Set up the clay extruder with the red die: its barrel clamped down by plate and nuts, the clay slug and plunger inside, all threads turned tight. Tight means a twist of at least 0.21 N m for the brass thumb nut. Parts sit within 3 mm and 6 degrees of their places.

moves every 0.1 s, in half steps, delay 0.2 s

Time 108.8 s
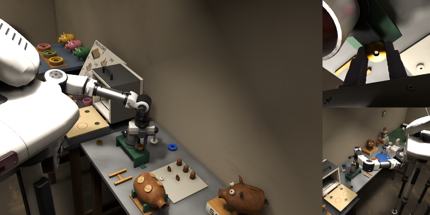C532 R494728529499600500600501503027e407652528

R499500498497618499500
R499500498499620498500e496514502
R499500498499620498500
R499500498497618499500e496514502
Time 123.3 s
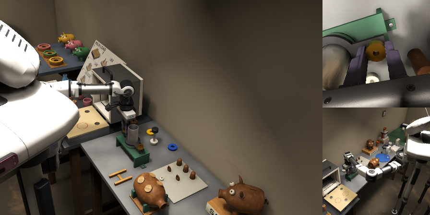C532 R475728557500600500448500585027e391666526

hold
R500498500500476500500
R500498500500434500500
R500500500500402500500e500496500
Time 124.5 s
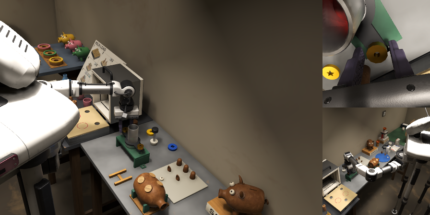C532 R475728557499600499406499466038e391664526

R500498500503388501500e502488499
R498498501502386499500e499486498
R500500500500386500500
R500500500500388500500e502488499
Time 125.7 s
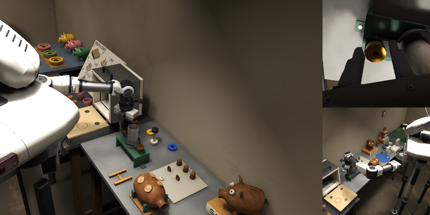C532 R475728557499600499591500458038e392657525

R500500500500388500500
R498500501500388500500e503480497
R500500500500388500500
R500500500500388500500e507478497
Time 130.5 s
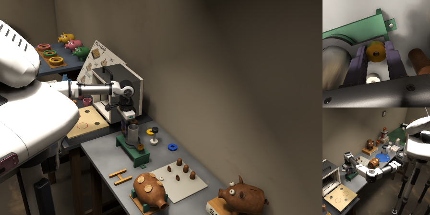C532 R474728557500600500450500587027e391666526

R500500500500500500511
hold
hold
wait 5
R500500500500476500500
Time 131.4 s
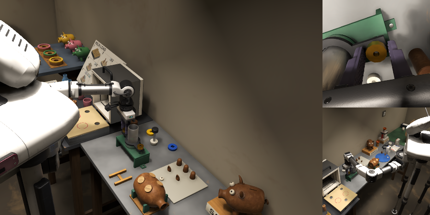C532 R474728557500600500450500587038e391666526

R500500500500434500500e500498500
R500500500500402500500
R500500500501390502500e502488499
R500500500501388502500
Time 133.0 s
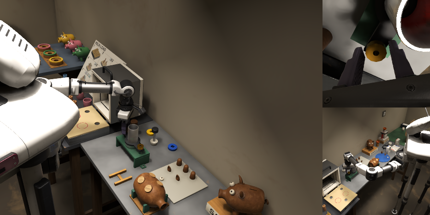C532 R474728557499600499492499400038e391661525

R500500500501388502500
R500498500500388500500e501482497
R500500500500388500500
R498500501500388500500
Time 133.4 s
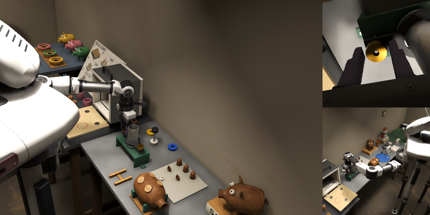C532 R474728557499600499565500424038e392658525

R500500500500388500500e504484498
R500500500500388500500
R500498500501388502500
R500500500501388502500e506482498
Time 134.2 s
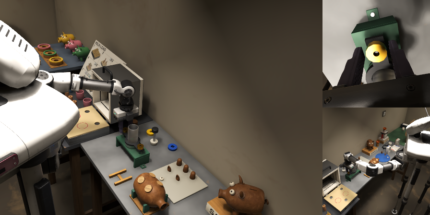C532 R474728557499600499576501565038e393652524

R500500500500452500500
hold
hold
R500500500500502500462
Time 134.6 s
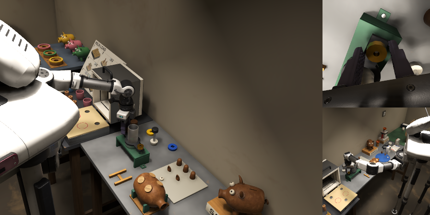C532 R474728557499600499527501596038e394649524

hold
hold
hold
hold
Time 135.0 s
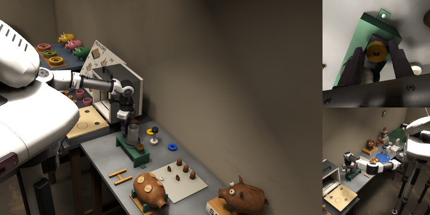C532 R474728557499600499526501596034e394649524

hold
R500500500500522500500
R500500500500564500500
R500500500500598500500e494516502
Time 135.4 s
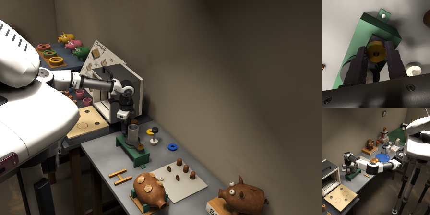C532 R474728557499600499527501596027e394649524

R499500498500610500500
R499500498500612500500e496514502
R499500498498612501500
R499500498498612501500e496516502
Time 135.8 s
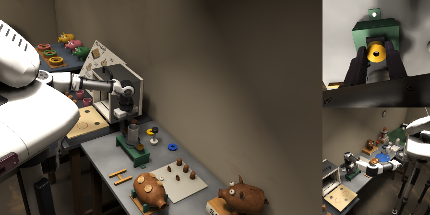C532 R474728557499600500581501559027e393652524

R499500498497612499500
R499500498498612501500e496514502
R499500498498612501500
R499500498498612501500e498508501
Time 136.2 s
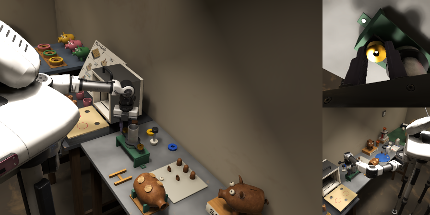C532 R474728557499600500599501485027e392656525

R499500498498612501500
R499500498498612501500e498510501
R499500498498612501500
R497500499498612501500e498510501
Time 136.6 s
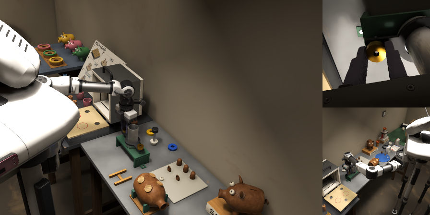C532 R475728557499600500559500419027e392658525

R497500499498612501500
R497500499498612501500e498510501
R497500499498612501500
R497500499498612501500e503504501
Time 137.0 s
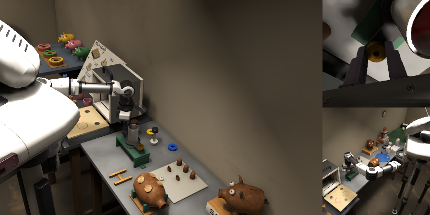C532 R475728557499600500485500401027e391661525

R497500499498612501500
R497500499498612501500e503504501
R497500499498612501500
R498500501498612501500e503504501
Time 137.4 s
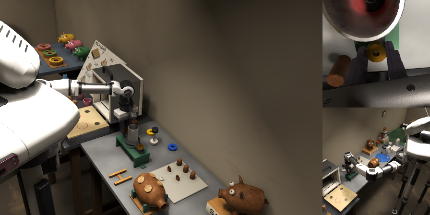C532 R475728557500600500420500440027e391663525

R498500501498612501500
R498500501498612501500e503504501
R498502501500612500500
R500502500500612500500e503502501
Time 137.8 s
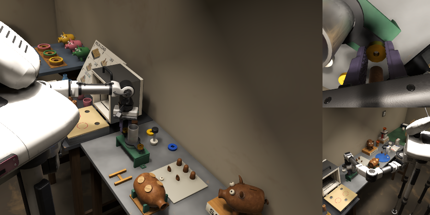C532 R474728557500600500401500515027e391665526

R500502500500612500500
R500502500500588500500
R500500500500548500500
hold
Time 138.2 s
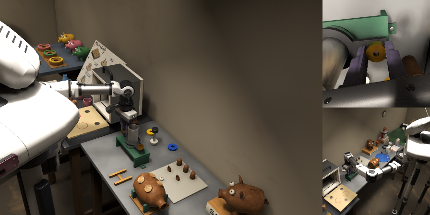C532 R474728557500600499439500580027e391666526

hold
hold
R500500500500500500511
hold
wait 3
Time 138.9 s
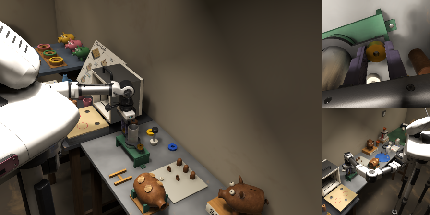C532 R474728557500600499450500586027e391667526

hold
R500500500500476500500e503496501
R500500500500434500500
R500500500501402502500e500492500
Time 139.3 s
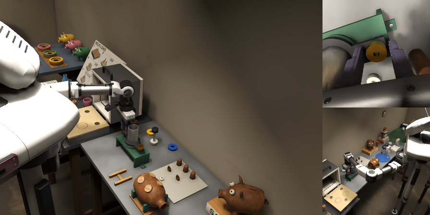C532 R474728557500600499450500586038e391667526

R500502500501390502500e502488499
R500500500500388500500
R500502500500388500500e500496500
R500498500500388500500
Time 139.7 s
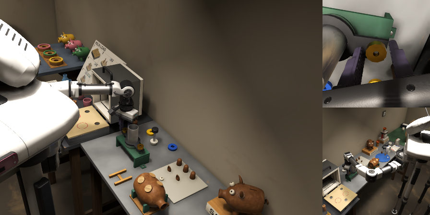C532 R474728557499600500411499545038e391665526

R500500500501388502500e502486499
R500502500500388500500
R500498500500388500500e502488499
R500498500500386500500
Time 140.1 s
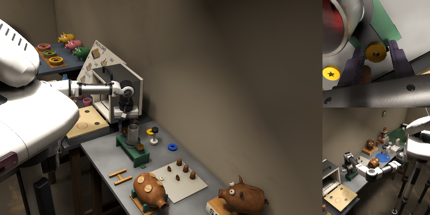C532 R474728557499600499405499469038e391664526

R500500500501386502500e502486499
R500502500501388502500
R500500500501388502500
R500500500500388500500e499488498
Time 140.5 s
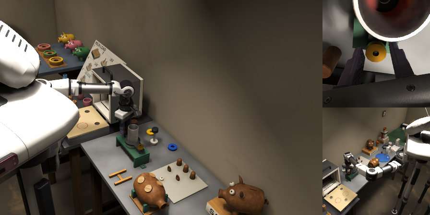C532 R474728557499600499456499410038e391662526

R500500500500388500500
R500498500500388500500
R500500500500388500500e502490499
R500500500500388500500
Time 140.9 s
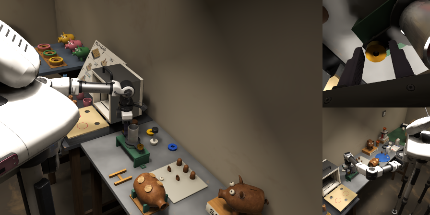C532 R474728557499600499532499405038e392660525

R500500500501388502500e504482498
R500500500501388502500
R500500500500388500500e504484498
R500500500500388500500
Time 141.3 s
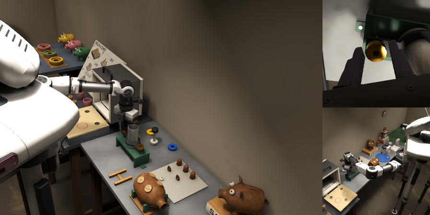C532 R474728557499600499590500456038e392658525

R500500500500388500500e501484497
R500500500500388500500
R500498500503388501500e503480497
R500500500501388502500e505478496
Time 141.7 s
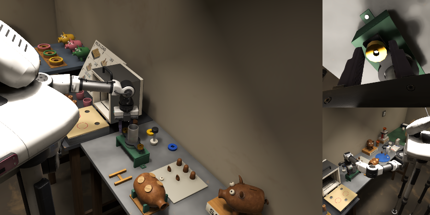C532 R474728557499600499595501532038e393655525

R500500500500388500500
R500500500500410500500
R500500500500452500500e504488498
hold
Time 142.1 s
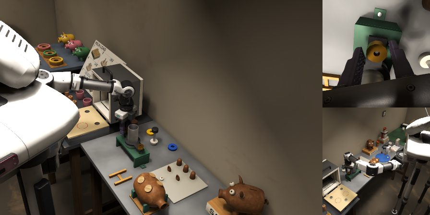C532 R474728557499600499544501590038e394651524

hold
R500500500500502500462
hold
hold
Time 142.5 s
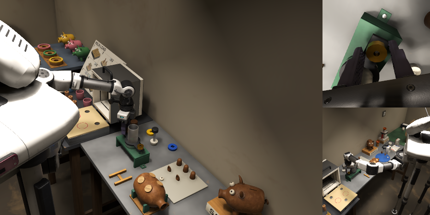C532 R474728557499600499524501597038e394650524

hold
hold
hold
R500500500500522500500
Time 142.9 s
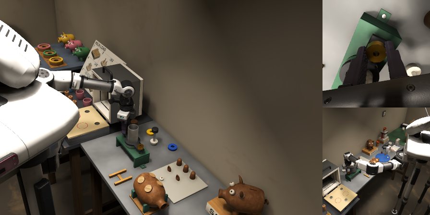C532 R474728557499600499525501597028e394650524

R500500500500564500500
R500500500500598500500e494516502
R500500500499612498500
R500500500499612498500e494516502
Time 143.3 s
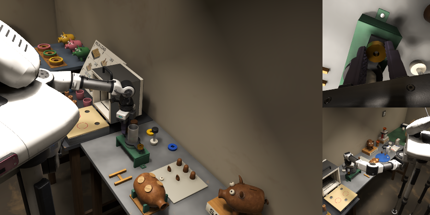C532 R474728557499600499543501590027e394651524

R500500500499612498500
R500500500499612498500e496514502
R500500500499612498500
R499500498498612501500e496516502
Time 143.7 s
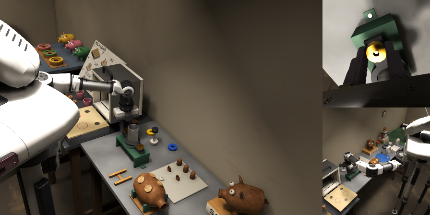C532 R474728557499600500594501534027e393655525

R499500498498612501500e496516502
R499500498497612499500e498510501
R499500498498612501500
R499500498498612501500e498510501
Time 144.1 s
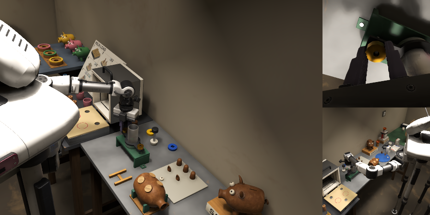C532 R474728557499600500591501458027e392658525

R499500498498612501500
R499500498498614501500e498510501
R499500498498614501500
R499500498498612501500e501510502
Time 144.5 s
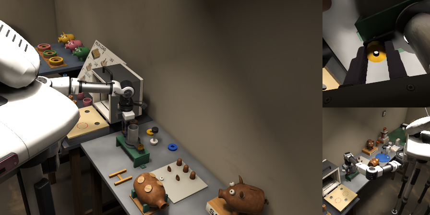C532 R474728557499600500534500406027e392660525

R499500498498612501500
R499500498498612501500e503504501
R499500498498612501500
R500500500498612501500e503506501
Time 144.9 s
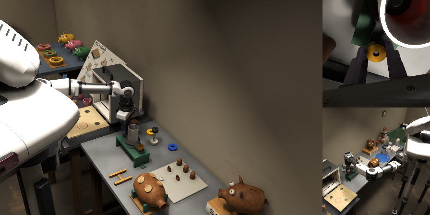C532 R474728557500600500458500409027e391663526

R500500500498614501500
R500500500498614501500e503504501
R500500500498612501500
R500500500498612501500e503502501
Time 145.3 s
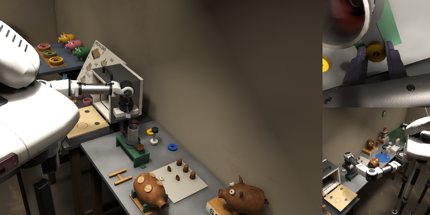C532 R474728557500600500406500466027e391664526

R500500500498612501500
R500500500500612500500
R500500500500612500500e500504500
R500500500500590500500
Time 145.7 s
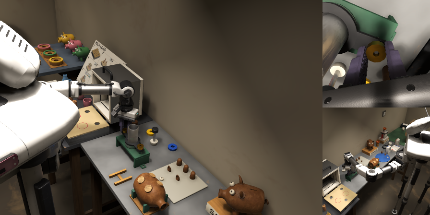C532 R474728557500600499410500543027e391665526

R500500500500548500500
hold
hold
R500500500500500500511
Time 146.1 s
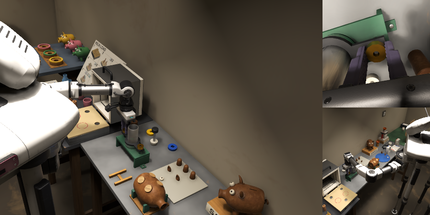C532 R474728557499600500449500586027e391666526

hold
hold
hold
hold
hold
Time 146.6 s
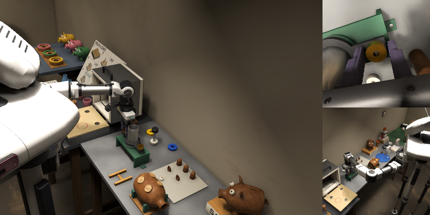C532 R474728557500600500450500586038e391666526

R500500500500492500500
R500500500500456500500
R500500500500416500500e500494500
R500500500501394502500
R500500500501388502500e500492500
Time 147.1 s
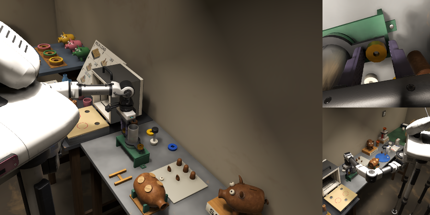C532 R474728557500600500440500580038e391667526

R499502498500388500500e500494500
R498500501500388500500
R500500500500388500500e502490499
R500498500500388500500
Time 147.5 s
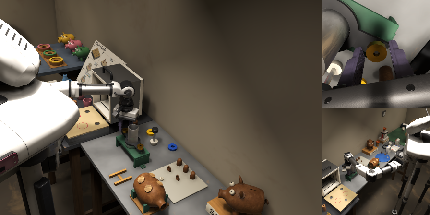C532 R474728557499600500401499517038e391665526

R500498500501388502500e502490499
R500498500500388500500
R502500499500388500500e502488499
R500502500500388500500
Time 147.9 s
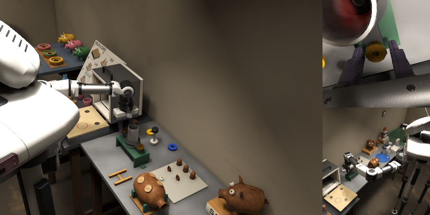C532 R474728557499600499418499442038e391664526

R500500500501388502500e502486499
R500500500501388502500
R500500500500388500500e502488499
R500502500500388500500
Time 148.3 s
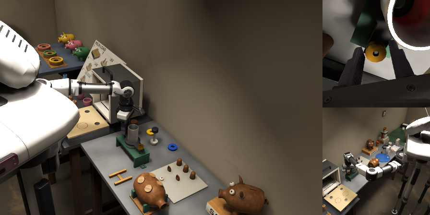C532 R474729557499600499483499401038e391662526

R498500501500388500500e499488498
R500498500501388502500
R500498500501388502500e504482498
R500500500500388500500
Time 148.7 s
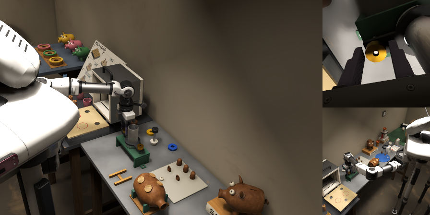C532 R474729557499600499558500418038e392660525

R500500500500388500500e501484497
R500500500500388500500
R500500500500388500500e504484498
R500500500500394500500
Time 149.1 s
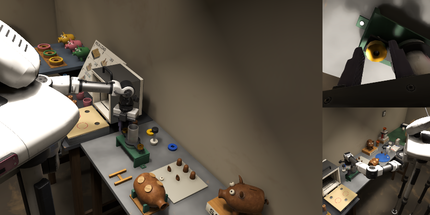C532 R474729557499600499599501483038e392657525

R500500500500430500500
R500500500
hold
R500500500500500500462
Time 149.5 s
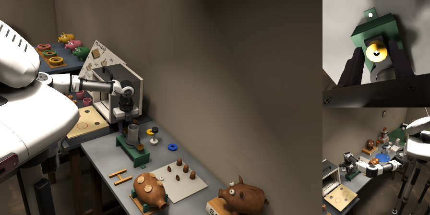C532 R474728557499600499587501549038e393655525

hold
hold
hold
hold
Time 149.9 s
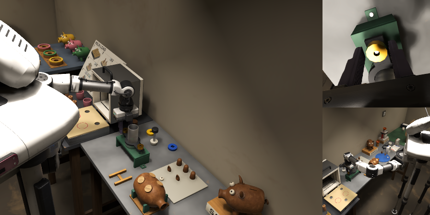C532 R474729557499600499586501551030e393655525

hold
R498500501500508500500
R498500501500546500500e500500500
R498500501500586500500
R500500500500610500500
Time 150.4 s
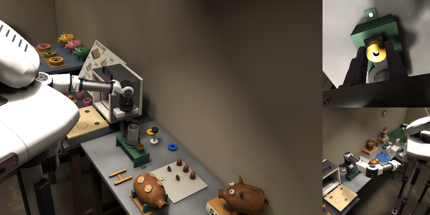C532 R474729557500600499587501549027e392655525

R500500500500616500500e496514502
R500500500500616500500
R500500500500616500500e498510501
R500500500500616500500
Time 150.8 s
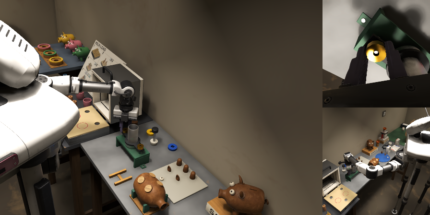C532 R474729557499600499599501483027e392657525

R500500500499616498500e498510501
R500500500499616498500
R499500498497616499500e498510501
R499500498497616499500
